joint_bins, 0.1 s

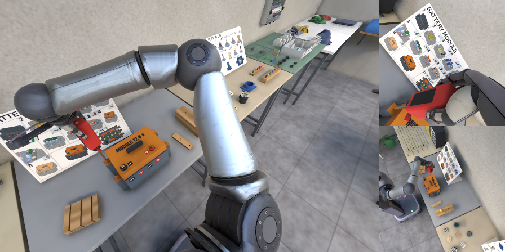R joints 132 28 59 99 -93 -69 74, 545 -55 291, 0 -8 -100, 99 -13 1, 36, tips 9 13 104, 21 59 105, 3 64 106, -12 65 101. Torso joints 824. Base. Head -48 49. Camera 102 -60 645, 44 -49 -75, -75 -66 0

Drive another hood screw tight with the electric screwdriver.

128 128 128 128 128 128 128 67 128 128 128 128 128 128 128 128 128 128 128 128 128 128 128 128 128 128
